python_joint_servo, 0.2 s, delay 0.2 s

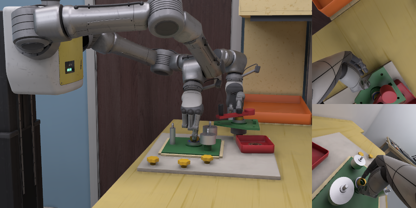R joints 100 15 -110 75 -81 93 -16, 549 -14 56, 0 -2 -100, 0 -100 2, 14, tips 15 27 134, 17 67 135, 7 49 67, -11 47 60. L joints 50 50 -42 92 83 -84 135, 691 214 76, 4 -85 -53, 3 -53 85, 24, tips 15 -30 135, 26 -70 135, 7 -71 136, -11 -44 71. Torso joints 743. Base. Camera 675 -1395 411, -18 97 -18, 98 18 0
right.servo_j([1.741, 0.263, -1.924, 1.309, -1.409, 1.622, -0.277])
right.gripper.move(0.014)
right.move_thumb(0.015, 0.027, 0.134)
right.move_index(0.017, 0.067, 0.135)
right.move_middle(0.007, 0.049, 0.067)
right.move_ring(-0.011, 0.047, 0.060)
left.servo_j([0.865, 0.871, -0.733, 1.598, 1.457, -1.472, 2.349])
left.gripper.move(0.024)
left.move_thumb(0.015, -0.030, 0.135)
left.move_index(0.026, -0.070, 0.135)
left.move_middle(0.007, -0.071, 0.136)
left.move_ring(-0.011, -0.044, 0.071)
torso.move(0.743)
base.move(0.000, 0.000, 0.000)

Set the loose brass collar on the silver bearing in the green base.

right.servo_j([1.729, 0.254, -1.929, 1.300, -1.415, 1.615, -0.276])
right.gripper.move(0.000)
right.move_thumb(0.016, 0.045, 0.129)
right.move_index(0.019, 0.050, 0.130)
right.move_middle(0.007, 0.048, 0.068)
right.move_ring(-0.011, 0.046, 0.060)
left.servo_j([0.865, 0.870, -0.733, 1.596, 1.457, -1.472, 2.348])
left.gripper.move(0.023)
left.move_thumb(0.015, -0.031, 0.134)
